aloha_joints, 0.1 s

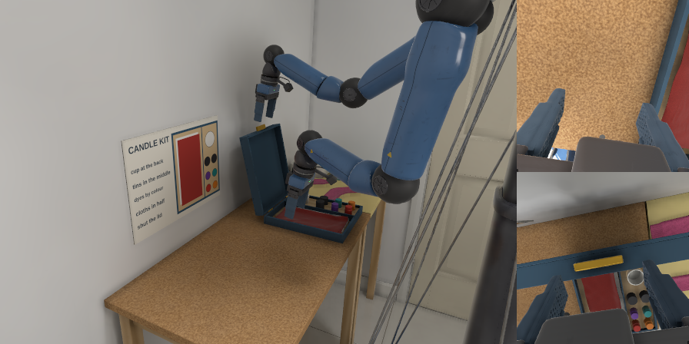R joints -1 47 70 0 -107 -2, 708 -204 377, 17 0 -98, 5 -100 0, 82. L joints -30 5 95 -5 -91 33, 452 24 142, 17 1 -99, 5 -100 0, 78. Torso joints 823. Base. Camera -1 968 626, 50 -80 -33, -85 -53 0
[-0.526, 0.079, 1.652, -0.093, -1.585, 0.570, 0.83, -0.019, 0.816, 1.228, 0.002, -1.869, -0.028, 0.87, 0.823, 0.000, 0.000, 0.000]

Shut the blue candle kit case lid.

[-0.526, 0.080, 1.650, -0.094, -1.584, 0.570, 0.83, -0.020, 0.819, 1.218, 0.001, -1.861, -0.028, 0.87, 0.823, 0.000, 0.000, 0.000]
